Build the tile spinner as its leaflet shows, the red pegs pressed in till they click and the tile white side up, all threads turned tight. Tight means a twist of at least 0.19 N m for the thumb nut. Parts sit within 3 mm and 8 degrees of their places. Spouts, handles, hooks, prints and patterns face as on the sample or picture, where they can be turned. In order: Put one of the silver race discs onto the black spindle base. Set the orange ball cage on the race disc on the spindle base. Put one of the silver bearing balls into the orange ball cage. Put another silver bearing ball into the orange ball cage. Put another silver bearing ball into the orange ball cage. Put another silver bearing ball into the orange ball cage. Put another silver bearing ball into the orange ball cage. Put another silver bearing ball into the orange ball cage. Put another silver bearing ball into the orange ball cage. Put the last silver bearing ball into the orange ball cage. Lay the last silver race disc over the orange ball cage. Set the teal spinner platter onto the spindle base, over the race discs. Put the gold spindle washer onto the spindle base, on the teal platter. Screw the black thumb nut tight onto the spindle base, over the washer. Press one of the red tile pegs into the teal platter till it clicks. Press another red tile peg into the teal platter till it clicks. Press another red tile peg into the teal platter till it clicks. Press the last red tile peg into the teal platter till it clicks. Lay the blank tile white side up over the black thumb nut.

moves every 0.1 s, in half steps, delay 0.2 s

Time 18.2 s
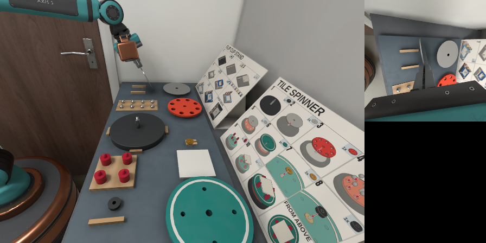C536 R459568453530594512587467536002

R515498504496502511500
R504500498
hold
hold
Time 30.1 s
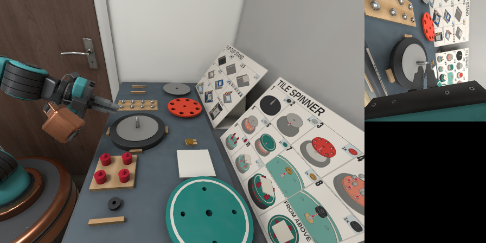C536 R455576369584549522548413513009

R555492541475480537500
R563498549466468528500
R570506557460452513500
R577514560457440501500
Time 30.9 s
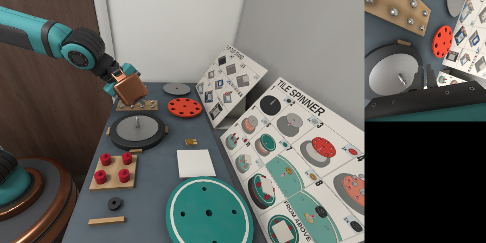C536 R477578386559577525548442566009

R577520562458430488500
R578522560458430488500
R578522558458430488500
R576522559458430488500
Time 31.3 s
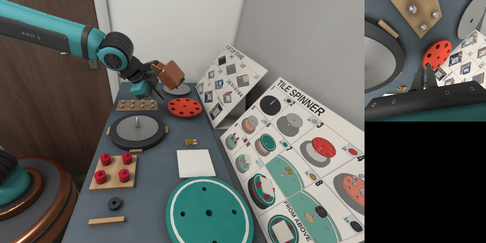C536 R492582396552581528509462592009

R572520556460434489500
R566518552463440490500
R553514540471454493500
R536508528481468495500
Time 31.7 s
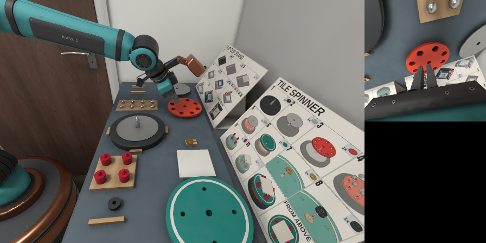C536 R505586406546585527467488594009

R515502515490482498500
R505498507497492497500
R498496501
hold
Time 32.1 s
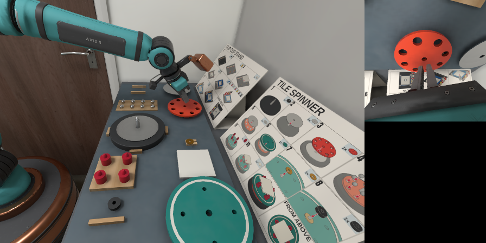C536 R512589411543587525450500586009

hold
R498498501500500500540
R498498501500500500540
R498496501500500500540
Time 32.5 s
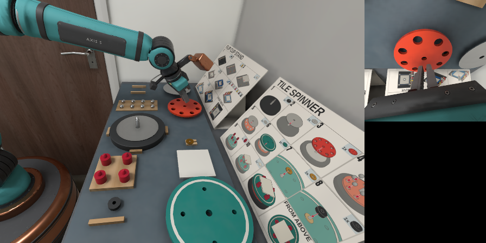C536 R512588411543587525449500586009

R498496501500500500540
R496496500500500500540
R496498500500500500529
hold
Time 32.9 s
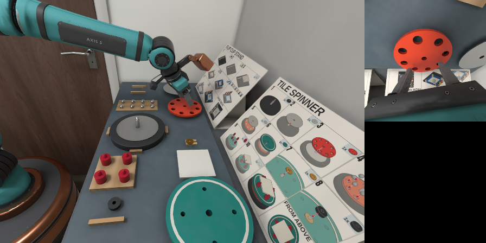C536 R512588411543587525449500586087

R498496501
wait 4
R498498501
R498504501
R498510501
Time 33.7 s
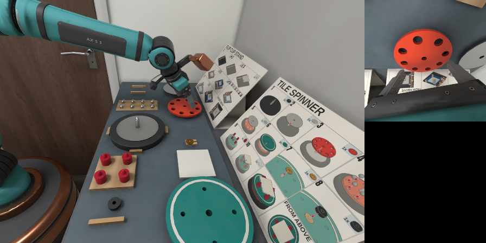C536 R512588411543587525449500586105

R497520503
R497524503500498500500
R497524503
R498520501
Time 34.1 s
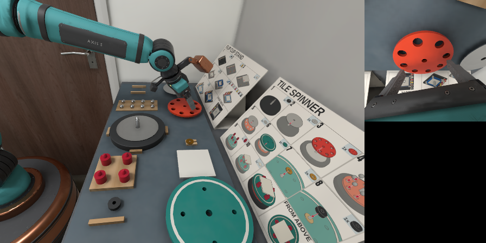C536 R512592411543587525449500586105

R498514501
R498508501
R498504501
hold
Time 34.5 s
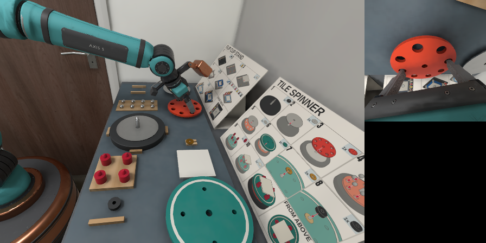C536 R512595412543587526449500586105

hold
hold
R498496501500500500485
hold
hold
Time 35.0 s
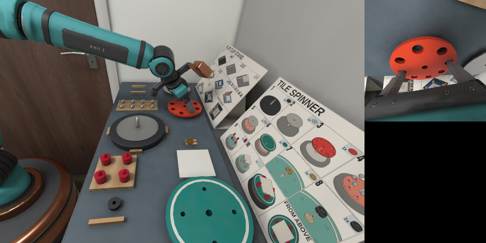C536 R512596412543587526449500586105

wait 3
R496494502
R496480502
R497462499
R497438499
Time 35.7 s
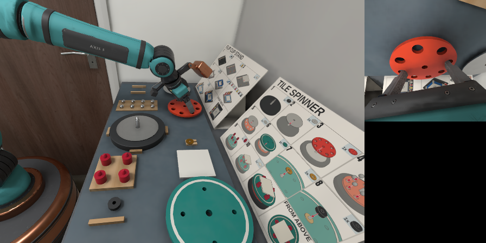C536 R512595412542587526449500586095

R495420498
R483412486499502498500
R463416466500506500500
R436436434499514503500
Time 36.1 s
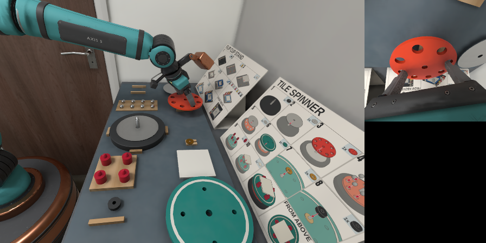C536 R512583411542587525449500586095

R410458408498522505500
R393480390497528508500
R384490378495532509500
R384498378496534511500
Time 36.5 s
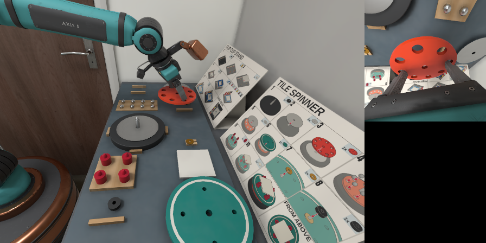C536 R498575397543588520459499591095

R384502380495534509500
R397508394495528509500
R415516415496520506500
R443520444497512503500
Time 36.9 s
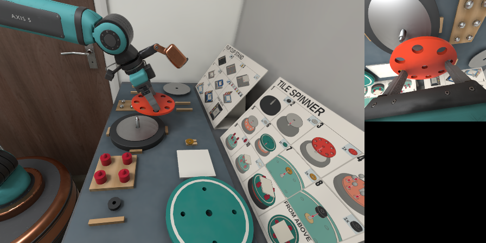C536 R478575376542590510478499598095

R466518467
hold
R493502494
hold
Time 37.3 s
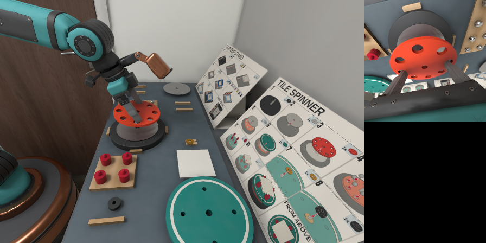C536 R471579368541591507483500599095

hold
hold
R496502502
R496508502
R499514503
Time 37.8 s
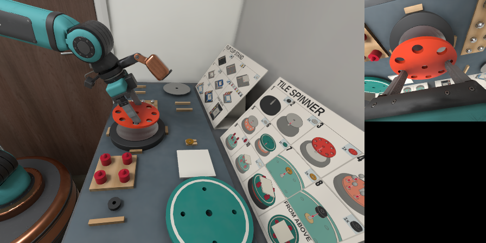C536 R471579368540591507483500599095

R501516502
R501516502
R500514500
R497510499
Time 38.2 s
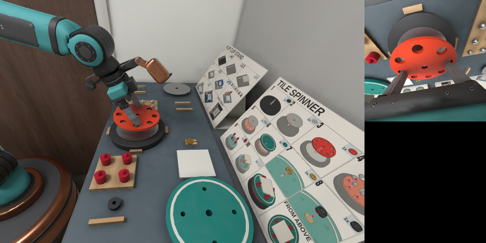C536 R471582368540591507483500599095

R496506500
R494502501
R494500501
R496500500
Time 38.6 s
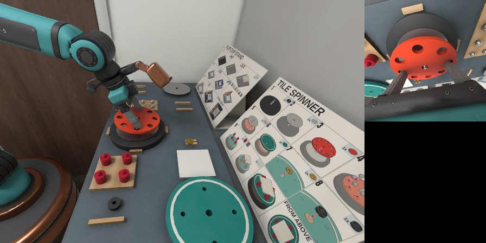C536 R471584368540591507483500599095

R496502500
R498502501
R498502501
hold
